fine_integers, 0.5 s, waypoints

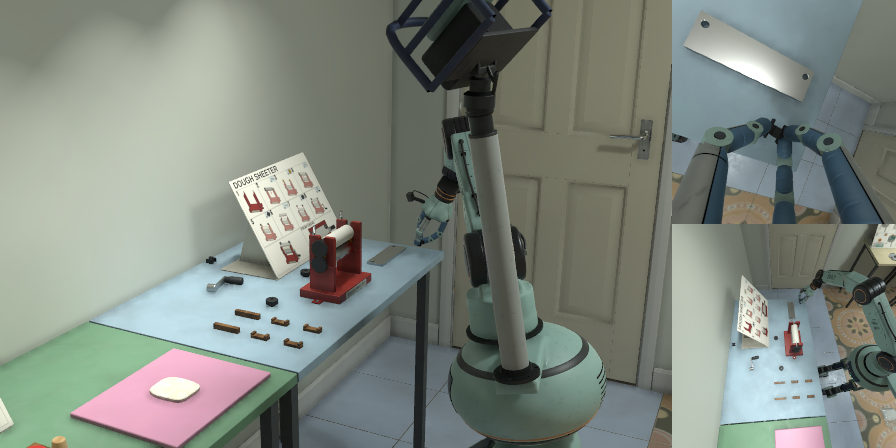R 254 -625 50, 42 -10 -90, -24 -97 -1, 12, tips 0 -26 148, 7 5 146, -7 5 146. Base. Camera -243 1690 835, 30 -91 -30, -95 -31 -1
25394,-62531,4954,29969,-3674,6860,1199,0,-2550,14788,670,464,14621,-687,470,14599,0,0,0

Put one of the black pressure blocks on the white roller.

32600,-49575,15079,30143,-3134,6870,0,0,-1480,14390,277,-367,14243,-269,-215,14223,0,3,0
